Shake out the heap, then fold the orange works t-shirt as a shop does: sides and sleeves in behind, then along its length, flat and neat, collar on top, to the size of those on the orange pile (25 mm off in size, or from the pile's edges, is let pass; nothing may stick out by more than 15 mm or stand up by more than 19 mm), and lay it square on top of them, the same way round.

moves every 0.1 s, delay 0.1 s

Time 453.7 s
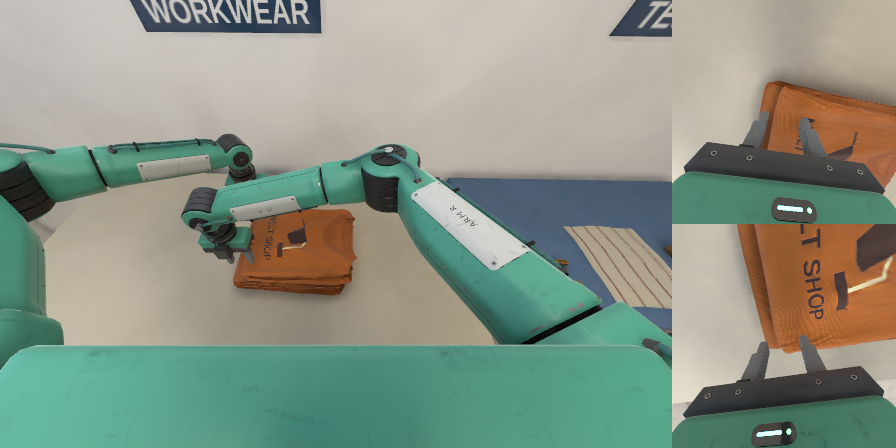C553 R430641325500600500600500501046e521567326 L431641372500600501600500502045e369557309 E500553

hold
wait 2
L501499499
R503499499 L503499499 B500501500
R504499499 L505499499 B500503500
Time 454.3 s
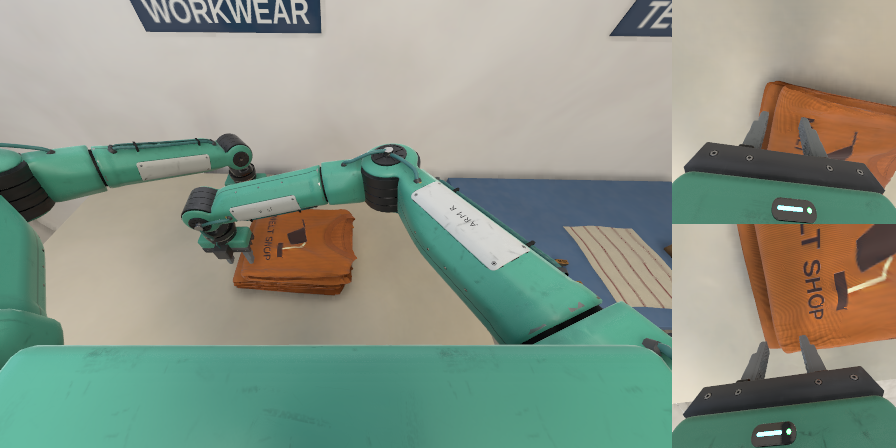C553 R430641325500600500600500501046e521567326 L431641372500600500600500502045e369557309 E500553

R506499499 L506499499e505499504 B500505500
R507499499 L506499499e505498505 B500507500
R509499499 L508499499 B500508500
R511500499 L511499499 B500509500
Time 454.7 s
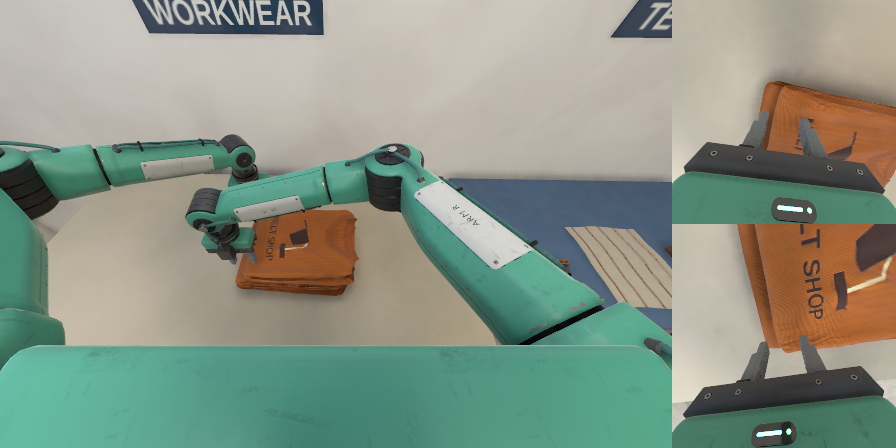C553 R433641325500600500600500501046e523566327 L433641372500600500600500502045e370556311 E500553

R511497500 L512497500 B500510500
R513499499 L513499498 B500512500
R514499499 L513499498 B500513500
R515500499 L515499499 B500514500
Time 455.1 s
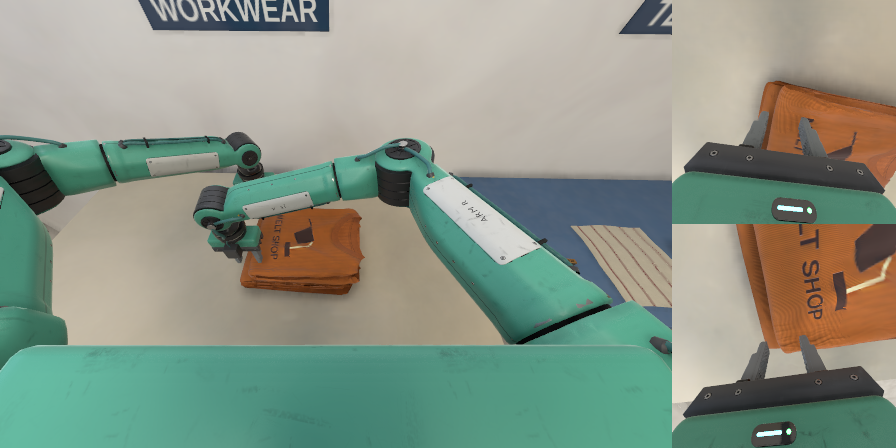C553 R437640325500600500600500501046e528566329 L437640372500600500600500502045e372556312 E500553

R516500500 L516499499 B500515500
R517499499 L517499499 B500516500
R518499499 L518499499 B500517500
R517499499 L517499499 B499517500
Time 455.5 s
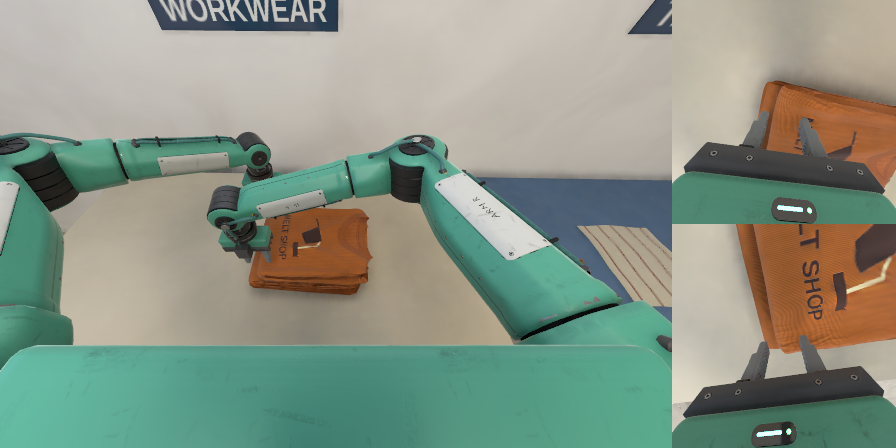C553 R443640325500600500600500501046e534565331 L444640372500600500600500502045e376556315 E500553

R518499499 L518499499e513500509 B499517500
R518499499 L518498499e515499510 B500517500
R519499499 L518498499 B500517500
R519499500 L519499499 B500518500
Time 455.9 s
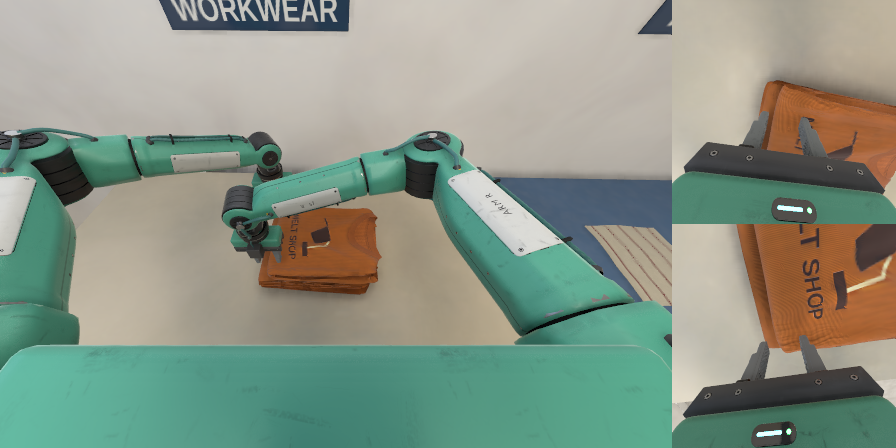C553 R450640325500600500600500501046e541565333 L451640373500600500600500502045e381556319 E500553

R518500499 L518500499 B500518500
R516499499 L517498499 B500517500
R517499499 L516499499 B500516500
R517499499 L516499498 B500515500
